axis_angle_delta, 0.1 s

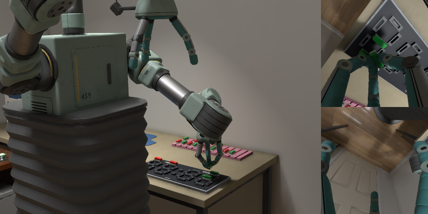R 382 -65 507, 0 0 -100, 0 100 0, 142, tips 0 -82 147, 71 41 147, -71 41 147. L 214 432 74, 1 0 -100, -34 -94 0, 5, tips 0 15 145, 4 -6 143, -5 -6 143. Base. Camera 948 -781 590, -60 77 -21, 79 61 -3

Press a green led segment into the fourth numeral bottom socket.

right position: 0.0 -0.1 0.0; rotation: 0.78 -0.61 0.14 0.1
left position: 0.4 -6.2 -0.5; rotation: -0.04 0.01 1.00 12.5; gripper: 4.3; thumb: 0.0 -3.5 -2.6; index: -3.4 2.4 -4.1; middle: 3.5 2.3 -4.1
base: 0.0 0.0 0.0
